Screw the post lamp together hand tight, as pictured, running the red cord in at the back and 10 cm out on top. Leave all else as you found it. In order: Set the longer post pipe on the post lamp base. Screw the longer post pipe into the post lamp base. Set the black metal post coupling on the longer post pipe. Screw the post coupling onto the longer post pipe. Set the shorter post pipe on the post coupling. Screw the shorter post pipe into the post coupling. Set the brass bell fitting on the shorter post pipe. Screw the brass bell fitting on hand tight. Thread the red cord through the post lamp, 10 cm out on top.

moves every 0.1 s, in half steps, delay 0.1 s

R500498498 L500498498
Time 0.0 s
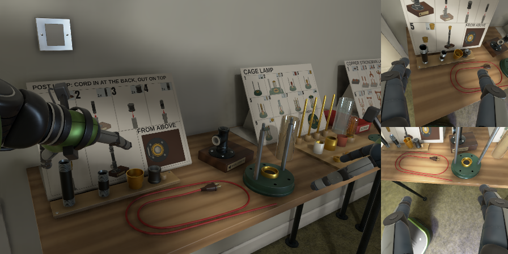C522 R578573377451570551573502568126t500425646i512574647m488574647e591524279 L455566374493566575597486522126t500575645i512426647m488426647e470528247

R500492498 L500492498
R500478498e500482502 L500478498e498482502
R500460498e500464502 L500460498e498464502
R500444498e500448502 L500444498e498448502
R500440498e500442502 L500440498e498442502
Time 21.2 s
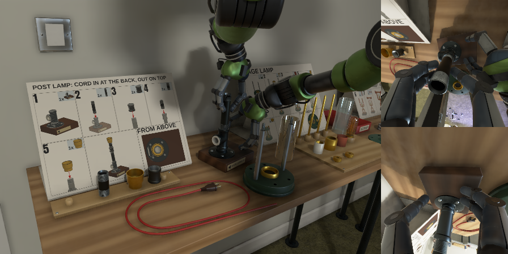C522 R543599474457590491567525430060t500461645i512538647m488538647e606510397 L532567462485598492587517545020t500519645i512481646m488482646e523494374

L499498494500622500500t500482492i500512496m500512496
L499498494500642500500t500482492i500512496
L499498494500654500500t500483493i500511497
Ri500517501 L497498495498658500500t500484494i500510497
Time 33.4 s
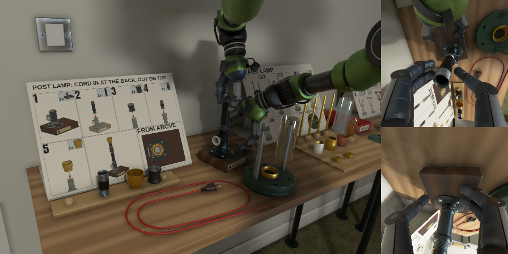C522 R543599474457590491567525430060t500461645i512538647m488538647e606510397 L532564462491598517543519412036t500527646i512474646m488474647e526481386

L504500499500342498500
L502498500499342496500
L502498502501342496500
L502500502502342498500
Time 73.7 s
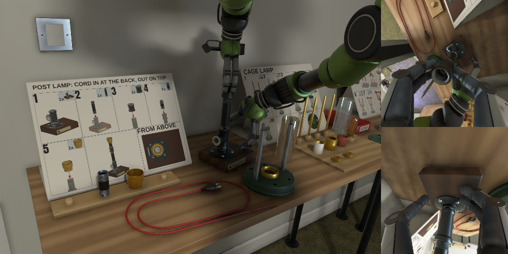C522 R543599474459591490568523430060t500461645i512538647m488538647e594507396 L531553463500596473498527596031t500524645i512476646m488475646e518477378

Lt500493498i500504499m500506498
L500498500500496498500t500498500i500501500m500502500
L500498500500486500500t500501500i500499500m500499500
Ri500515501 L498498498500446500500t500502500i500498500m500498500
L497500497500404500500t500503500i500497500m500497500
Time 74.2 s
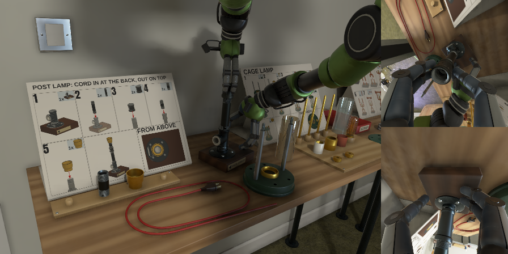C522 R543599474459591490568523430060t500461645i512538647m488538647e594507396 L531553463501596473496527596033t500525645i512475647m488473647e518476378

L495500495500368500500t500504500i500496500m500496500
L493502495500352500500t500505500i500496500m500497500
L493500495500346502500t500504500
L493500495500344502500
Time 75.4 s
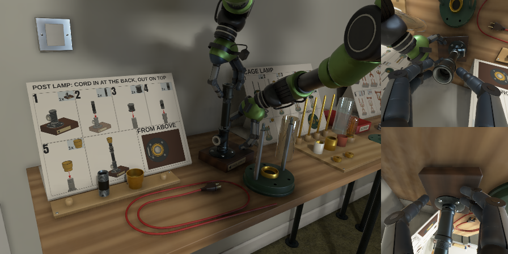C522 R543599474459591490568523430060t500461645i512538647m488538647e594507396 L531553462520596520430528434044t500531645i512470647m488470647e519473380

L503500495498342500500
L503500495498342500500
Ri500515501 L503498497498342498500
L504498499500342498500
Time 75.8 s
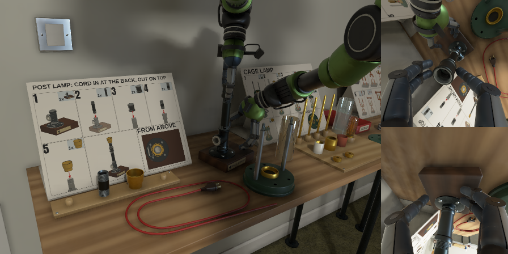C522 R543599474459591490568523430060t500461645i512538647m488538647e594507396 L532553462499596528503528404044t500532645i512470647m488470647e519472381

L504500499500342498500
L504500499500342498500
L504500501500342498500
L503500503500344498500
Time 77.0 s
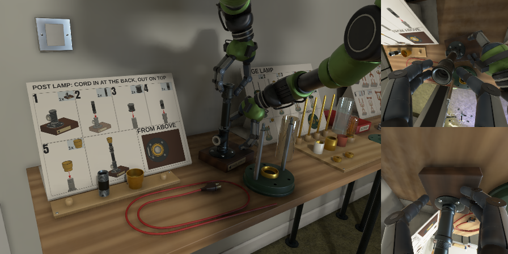C522 R543599474459590490568523430060t500461645i512538646m488538647e594507396 L532553463475596488587528540044t500532645i512470647m488470647e518475379

Lt500496500i500505500m500505500
L500500498500502500500t500495500m500506500
Lt500495500i500505500
L500500498500504500500t500495500i500505500m500505500
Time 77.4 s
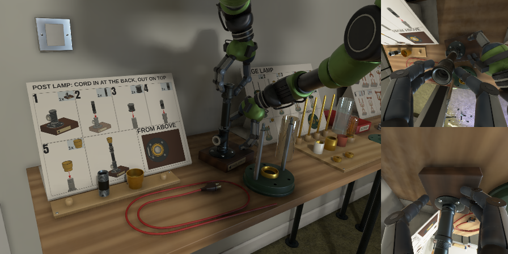C522 R543599474459590490568523430060t500461645i512538646m488538647e594507396 L532553463475596488588528540037t500528645i512474647m488474647e518476379

L500498498500504500500t500495499i500504499m500504499
L500498498500506500500t500486495i500511497m500511496
Ri500515502 Lt500478491i500516494m500517494
L500498498500512500500t500481493i500513495m500515495
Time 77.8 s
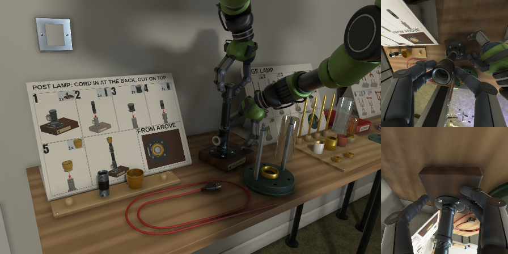C522 R543599474459590490568523430060t500461645i512538646m488538647e594507396 L532553462475596489588528538031t500525645i512477646m488476646e518476379

L499498496500544500500i500513496
L501498494500586500500
L500498492500622502500
L498498490500644500500t500483495
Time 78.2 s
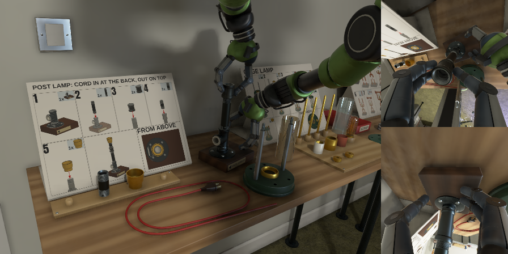C522 R543599474459590490567523430060t500461645i512538646m488538647e594507396 L532553462473596496595528513030t500525644i512478646m488477646e518476379

L496498491498654500500
L494498491498658500500
L494498493498658500500
L492498493498660500500i500511497m500513496
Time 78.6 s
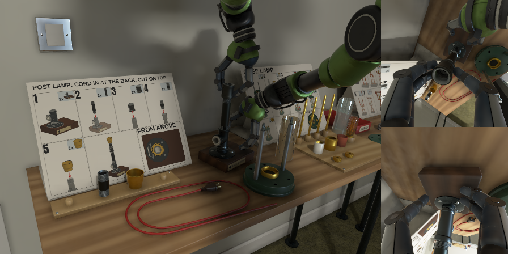C522 R543599474459590490567523430059t500461645i512538646m488538647e594507396 L532553462478596518575528440030t500525645i512478646m488477646e518475379

L491498494498660500500t500483495i500510497
L489498496498660500500t500484495m500512497
L489498498498658502500
Ri500516502 L490498500498658502500
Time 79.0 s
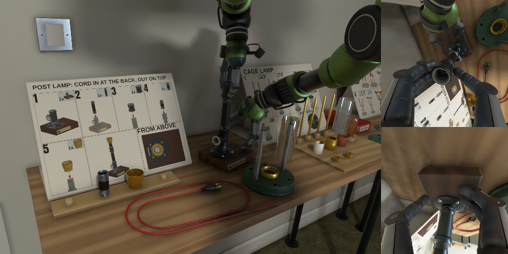C522 R543599474459590490568523430059t500461645i512537646m488538647e594507396 L532553461500596528504528404030t500525645i512478646m488477646e518473380

L490498502500660502500i500510497
Ri500517502 L491498504500660502500t500485495
L491498506500660502500i500509497m500511496
L493498508501660504500
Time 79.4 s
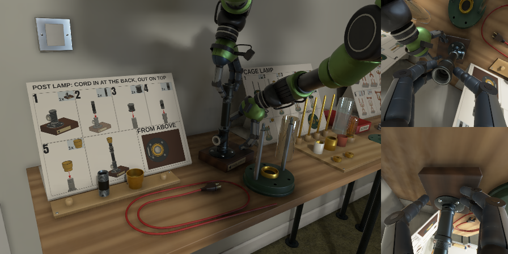C522 R543599474459591490568523430059t500461645i512538647m488538647e594507396 L531553461521596519431529433030t500525645i512478646m488477647e518473380

L493498508501660504500
Ri500516501 L496498509502662502500
R502516489 L498498509502662502500t500484495i500511497m500513496
L500498508502660502500
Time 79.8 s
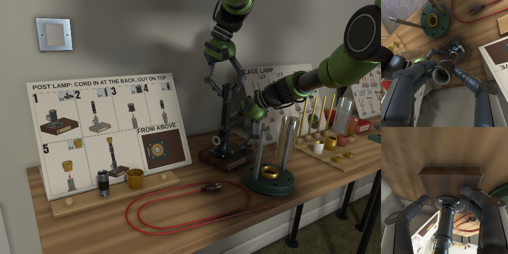C522 R543599474459591490568523430060t500461645i512538647m488538647e594507396 L531554462528596496405529509030t500525645i512478646m488477646e519474380

L502498508502658502500
L504498507502658500500
L505498505502658500500
L505498505502652500500
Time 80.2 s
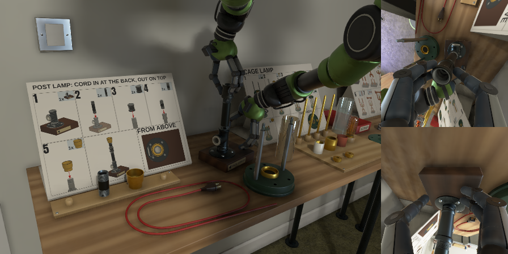C522 R543599474459591490568523430060t500461645i512539646m488538647e594507396 L531554462516596476444529578030t500525645i512478646m488477646e519475379

L505498503504612499500
hold
Ri500515502
Ri500515502
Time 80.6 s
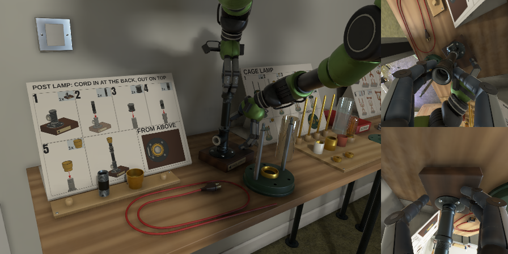C522 R543599474459591490568523430060t500461645i512539646m488538647e594507396 L531554463501596473496527596030t500525645i512478646m488477646e518477378

hold
Ri500515502
Lt500489497i500508498m500509498
L500498500498496500500t500496499i500503499m500503499
L500498500498486500500t500501500i500499500m500499500
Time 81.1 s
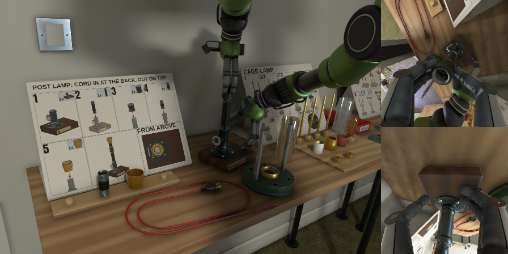C522 R543599474459591490568523430060t500461645i512538646m488538647e594507396 L531554463501596473498527596031t500525645i512477646m488476647e518477377

L498498500498446500500t500502500i500498500m500498500
L496498499500404500500t500503500i500497500m500497500
L495498497500370500500t500504500i500496500m500497500
L493500495500352502500t500503500m500497500
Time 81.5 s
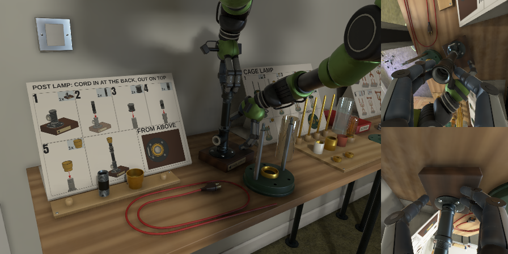C522 R543599474459591490568523430060t500461645i512538646m488538647e594507396 L531553463509596473469528591037t500528645i512474647m488473647e518476378

L493500495500346502500i500496500m500497500
L493500497500342502500
L495500495500342502500t500501501
L497500495500342502500
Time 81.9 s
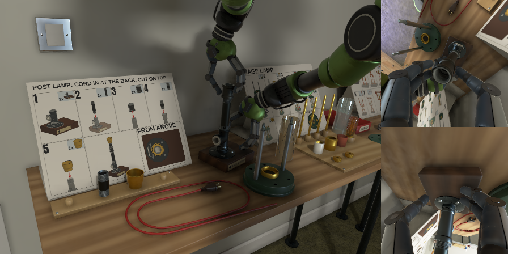C522 R543599474459591490568523430060t500461645i512538646m488538647e594507396 L531553462526596488412529539043t500530645i512470647m488470647e518475379

L497500495500342502500
L498500492500342502500
L498500492498342502500
L500500492498342500500
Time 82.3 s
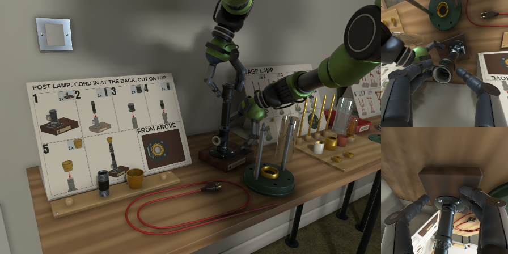C522 R543599474459591490568523430060t500461645i512538646m488538647e594507396 L531553462526596513413529460044t500531646i512470647m488470647e519474379

L503498493498342500500
L503498495498344500500
L503498495498344500500
L503500497498342498500
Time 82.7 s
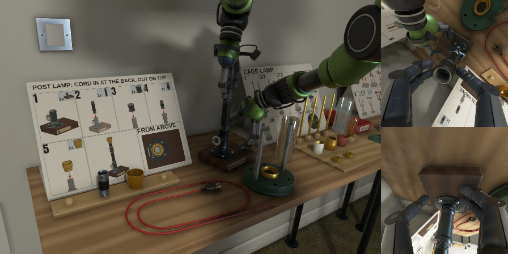C522 R543599474459591490568523430060t500461645i512538646m488538647e594507396 L531553462508596528473529408044t500531646i512470647m488470647e519473380

L503500497498342498500
Ri500516501 L504500499498342498500
L504500499498342498500
L504500501500342498500
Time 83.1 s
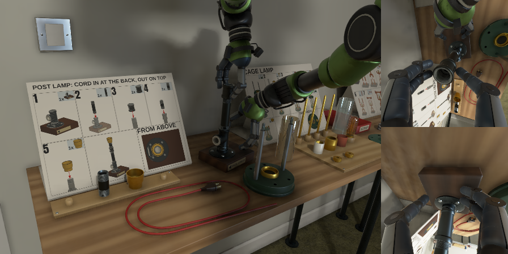C522 R543599474459591490568523430060t500461645i512538646m488538647e594507396 L531553462485596524551528419044t500531646i512470647m488470647e518472381

L504500501500342498500
L504500501500342498500
L503498503502342498500
Ri500515502 L501498504502350498500
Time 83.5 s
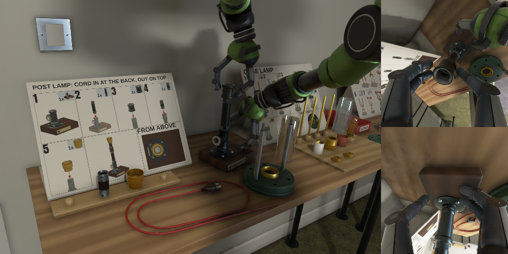C522 R543599474459591490568523430060t500461645i512538646m488538647e594507396 L531553462472596504595529485044t500531646i512470647m488470647e518474380

L503500503502390498500
L502500502502436498500
hold
hold
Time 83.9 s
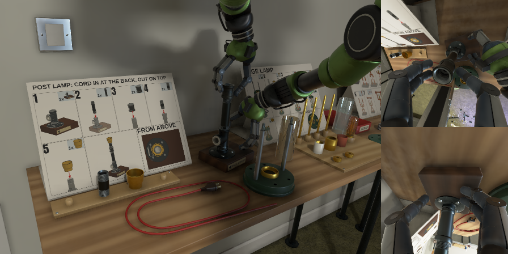C522 R543599474459591490568523430060t500461645i512538646m488538647e594507396 L532553462475596489588528538044t500531646i512470647m488470647e518475379

hold
hold
Lt500495500i500504500m500505500
L500500500500502500500t500494500i500505500
L500500498500504500500t500494500i500505500m500505500
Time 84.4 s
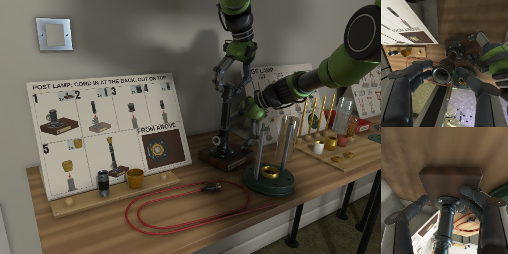C522 R543599474459591490568523430060t500461645i512538646m488538647e594507396 L532553462475596489587527540042t500530646i512470647m488471647e518476378

Lt500498500i500502500m500501500
L500500498500504500500t500494498i500504499m500504499
L500500498500504500500t500488496i500508498m500508498
L500500498500506500500t500491497i500505498m500506498
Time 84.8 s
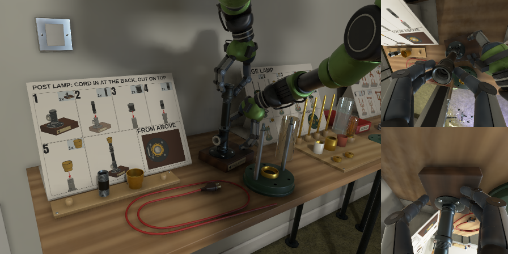C522 R543599474459590490568523430060t500461645i512538646m488538647e594507396 L532553462475596489588527539034t500526646i512475647m488475647e518476378

L498500498500512500500t500490497i500505498m500506498
L499500496500546500500i500505498m500507498
L499500494498586500500t500489497i500506499
L498500492498622502500t500487496i500508498m500509498
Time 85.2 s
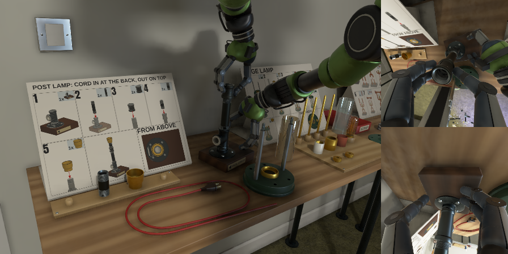C522 R543599474459590490567523430060t500461645i512538646m488538647e594507396 L532554462474596491591527532031t500525645i512477646m488476646e518476378

L496500493498642500500t500485495i500509498m500510497
Ri500516502 L496500493500654500500t500484494i500509497m500511497
L494500493498658498500t500485495m500510497
L492500493498660500500
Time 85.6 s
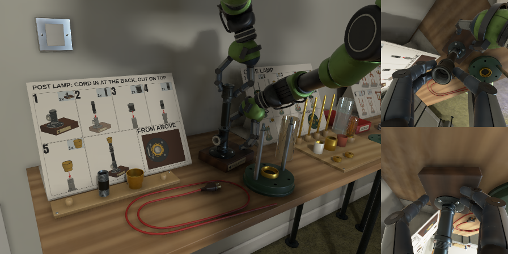C522 R543599474459590490567523430059t500461645i512537646m488538647e594507396 L532554462473596510590528467030t500524645i512477646m488477646e518474380

L491498494498660500500
Ri500517502 L491498496498660500500t500484495m500511497
L489498498498658500500
L490498500498658500500
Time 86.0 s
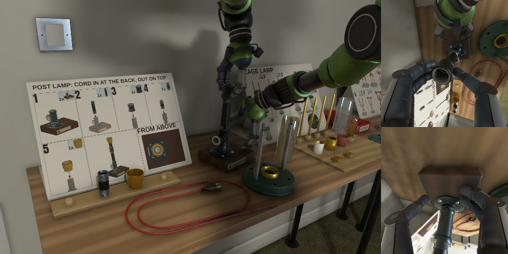C522 R543599474459590490568523430059t500461645i512537646m488538647e594507396 L532554462490596527534528410030t500525645i512478646m488477646e518473380

Ri500517502 L490498500498660502500
L490498502498660502500
Ri500517502 L491498504500660502500
L493498506500660502500
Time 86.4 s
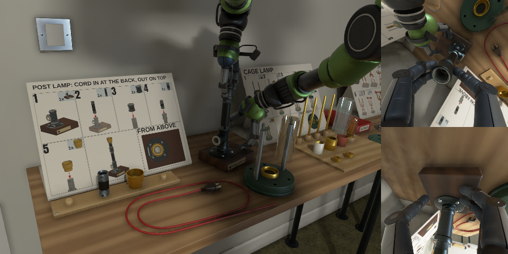C522 R543599474459591490568523430059t500461645i512538647m488538647e594507396 L531554461514596525455528415030t500525645i512477646m488477646e518472381

L493500508500660502500
L495498507500660502500
Ri500517501 L496498509502660502500
L498498509502660502500
